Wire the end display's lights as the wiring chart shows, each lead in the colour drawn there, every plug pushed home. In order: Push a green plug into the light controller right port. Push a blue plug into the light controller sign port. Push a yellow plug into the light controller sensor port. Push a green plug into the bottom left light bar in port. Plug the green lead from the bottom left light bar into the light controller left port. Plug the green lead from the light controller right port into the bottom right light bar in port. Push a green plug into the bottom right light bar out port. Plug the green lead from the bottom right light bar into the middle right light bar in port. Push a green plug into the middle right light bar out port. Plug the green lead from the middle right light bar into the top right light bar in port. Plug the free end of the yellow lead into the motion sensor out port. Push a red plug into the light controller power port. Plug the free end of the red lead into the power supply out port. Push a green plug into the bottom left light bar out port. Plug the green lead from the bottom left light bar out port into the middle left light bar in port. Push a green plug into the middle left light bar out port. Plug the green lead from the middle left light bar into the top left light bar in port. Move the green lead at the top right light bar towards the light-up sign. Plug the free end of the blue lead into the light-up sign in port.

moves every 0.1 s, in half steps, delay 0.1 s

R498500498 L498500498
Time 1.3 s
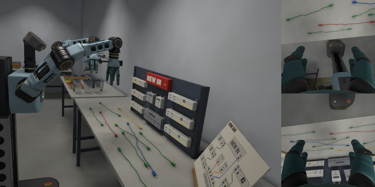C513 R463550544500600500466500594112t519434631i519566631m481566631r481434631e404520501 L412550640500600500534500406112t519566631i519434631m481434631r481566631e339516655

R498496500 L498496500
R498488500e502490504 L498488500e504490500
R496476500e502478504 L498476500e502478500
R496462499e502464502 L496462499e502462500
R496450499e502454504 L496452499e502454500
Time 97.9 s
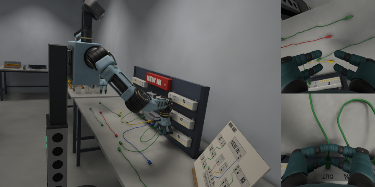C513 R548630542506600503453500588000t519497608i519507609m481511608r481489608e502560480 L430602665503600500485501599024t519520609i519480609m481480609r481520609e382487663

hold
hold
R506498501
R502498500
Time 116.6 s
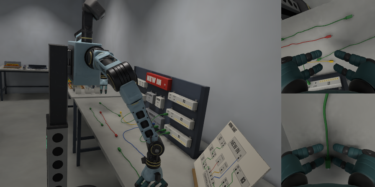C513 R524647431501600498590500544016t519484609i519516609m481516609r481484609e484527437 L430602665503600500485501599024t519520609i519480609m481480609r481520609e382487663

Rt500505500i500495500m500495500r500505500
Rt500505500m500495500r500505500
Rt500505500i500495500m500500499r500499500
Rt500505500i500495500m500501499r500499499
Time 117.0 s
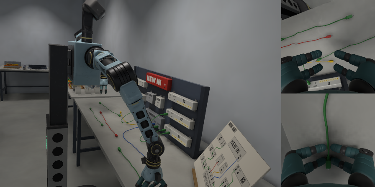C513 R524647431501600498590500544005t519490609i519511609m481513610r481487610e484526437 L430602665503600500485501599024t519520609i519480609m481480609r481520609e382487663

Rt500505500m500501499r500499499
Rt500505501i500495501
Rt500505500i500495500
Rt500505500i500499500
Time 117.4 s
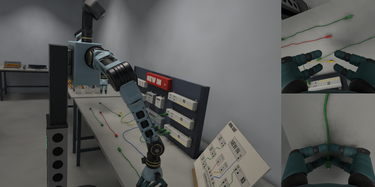C513 R524647431501600498590500544000t519494610i519509610m481514609r481486609e484526437 L430602665503600500485501599024t519520609i519480609m481480609r481520609e382487663

Rt500506494i500490492m500490494r500510494
Rt500512488i500482482m500481485r500519485
R500500500t500515483i500476474m500477478r500523478
R500486502t500514485i500477476
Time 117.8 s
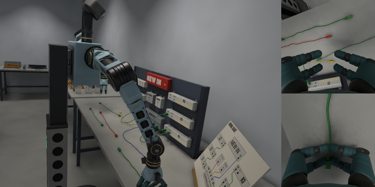C513 R524647431501600498590500544000t519497608i519507608m481511608r481489608e484527437 L430602665503600500485501599024t519520609i519480609m481480609r481520609e382487663

R499468506i500478477m500479479
R500440520500492500500t500513487r500521479
R501418540500484500500
R506406568500472500500
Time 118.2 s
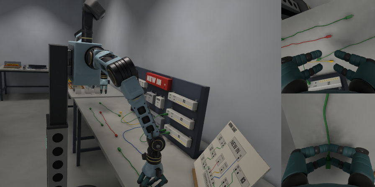C513 R524639434502600498588500547000t519497608i519507608m481511608r481489608e484518437 L430602665503600500485500599024t519520609i519480609m481480609r481520609e382487663

R508408594500464500500
R510420612500456500500
R513432623500452500500
R513444625500448500500
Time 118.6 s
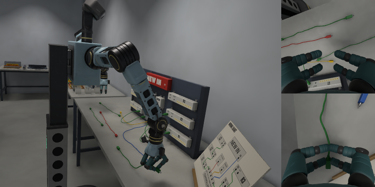C513 R526625451502600497575500566000t519497608i519507608m481511608r481489608e485507438 L430602665502600500485500599024t519520609i519480609m481480609r481520609e382487663

R513450625502448500500
R513454623502446500500
R513454623502444500500
R513454621500442498500
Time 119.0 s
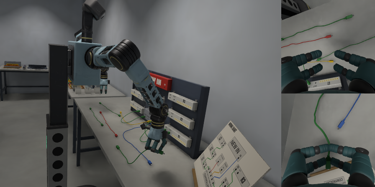C513 R529617472503600498551500586000t519497607i519507608m481511608r481489608e485508438 L430602665503600500485500599024t519520609i519480609m481480609r481520609e382487663

R513454619500442498500
R515454619500444498500
R515454619502444498500
R517454619502444498500
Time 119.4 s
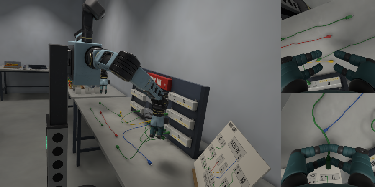C513 R532609492504600499519500598000t519497607i519507608m481511608r481489608e487521438 L430602665503600500485501599024t519520609i519480609m481480609r481520609e382487663

R517452619500444498500
R519450621500446500500
R519450623500448500500
R522454626500450498500
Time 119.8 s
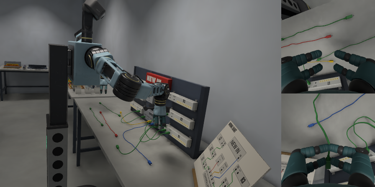C513 R535601512504600501488500599000t519497607i519507608m481511608r481489608e492542447 L430602665503600500485500599024t519520609i519480609m481480609r481520609e382487663

R524460630500452498500
R528482626500456498500
R528504615502462498500
R522526584502474498500
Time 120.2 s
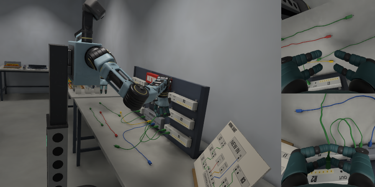C513 R540597534504600502462500592000t519497607i519507608m481511608r481489608e501553466 L430602665503600500485501599024t519520609i519480609m481480609r481520609e382487662

R516536550502486498500
R508530519
R502518504
hold
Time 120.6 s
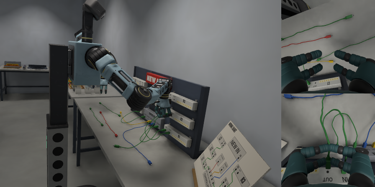C513 R543602540505600502456500590000t519497607i519507608m481511608r481489608e503555472 L430602665503600500485501599024t519520609i519480609m481480609r481520609e382486662

R500502498500500500500
R500500498
hold
hold
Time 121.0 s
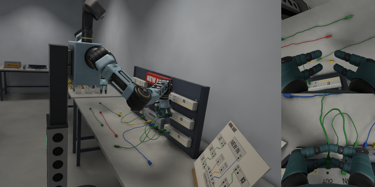C513 R543602541505600502456500590000t519497607i519507608m481511608r481489608e503555473 L430602665503600500485501599024t519520609i519480609m481480609r481520609e382487662

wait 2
R500500496
R500500496
hold
R498498496
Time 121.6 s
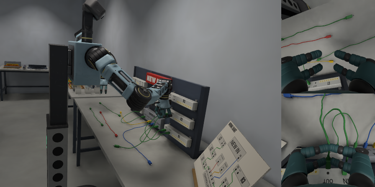C513 R543603540505600502456500590000t519497607i519507608m481511608r481489608e503555472 L430602665503600500485501599024t519520609i519480609m481480609r481520609e382486662

hold
hold
hold
R508500501500496502500
R517500506500494504500
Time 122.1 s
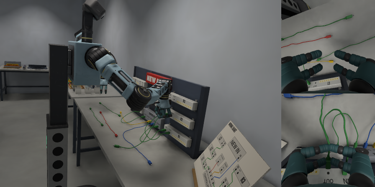C513 R543602540505600502456500590000t519497607i519507608m481511608r481489608e503555472 L430602665503600500485501599024t519520609i519480609m481480609r481520609e382486662

R519500508499494504500
R517498506
R515498506
R513498504
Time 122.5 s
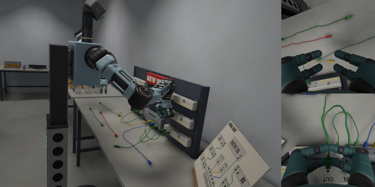C513 R546602541502600501453500588000t519497607i519507608m481511608r481489608e504555476 L430602665503600500485501599024t519520609i519480609m481480609r481520609e382486662

R513500504
R513500504
R515500506
R515500506
